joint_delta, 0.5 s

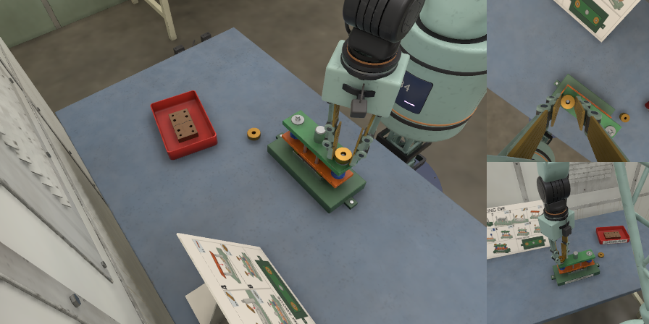R joints -11 28 141 0 11 163, 501 95 157, 0 0 -100, 48 -88 0, 37. Torso joints 220. Base. Camera 929 376 790, -31 -50 -81, -81 59 -6

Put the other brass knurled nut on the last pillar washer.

R499498501496498508515 B500500500
